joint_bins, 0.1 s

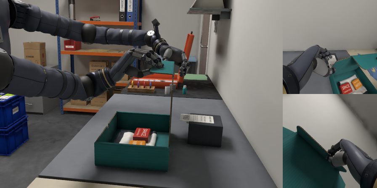R joints 68 24 -99 94 -56 -78 103, 660 -30 269, 99 0 -16, 16 20 97, 0, tips 17 41 123, 22 54 126, 5 52 125, -12 48 121, -27 48 109. L joints 69 45 -68 64 121 -41 12, 707 213 231, -1 -82 -58, -100 2 0, 35, tips 15 -22 125, 21 -72 125, 4 -72 125, -13 -73 122, -27 -75 109. Torso joints 719. Base. Camera 708 -820 386, -12 96 -24, 99 13 3

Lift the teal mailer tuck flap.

128 128 128 128 128 128 128 0 128 120 132 129 133 130 128 130 129 128 129 128 128 129 128 128 129 127 130 127 130 130 93 128 128 128 128 128 128 128 128 128 128 128 128 128 128 128 128 128 128 128
